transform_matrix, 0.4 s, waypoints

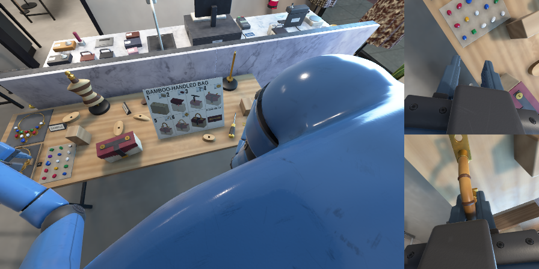R 255 -608 947, -8 -25 -96, 78 -62 10, 17. L 654 378 1123, 35 10 -93, 39 -92 5, 36. Base. Head -39 61. Camera 82 -43 1658, 38 -30 -87, -63 -78 0
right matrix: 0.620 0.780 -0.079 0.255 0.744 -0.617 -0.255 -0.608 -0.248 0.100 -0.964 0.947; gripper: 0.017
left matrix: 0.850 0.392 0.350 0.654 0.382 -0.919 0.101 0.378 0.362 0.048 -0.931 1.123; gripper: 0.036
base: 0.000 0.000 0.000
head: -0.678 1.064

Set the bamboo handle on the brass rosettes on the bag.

right matrix: 0.884 0.459 0.091 0.295 0.466 -0.851 -0.242 -0.513 -0.034 0.256 -0.966 0.989; gripper: 0.000
left matrix: 0.850 0.392 0.351 0.654 0.383 -0.918 0.100 0.380 0.361 0.049 -0.931 1.122
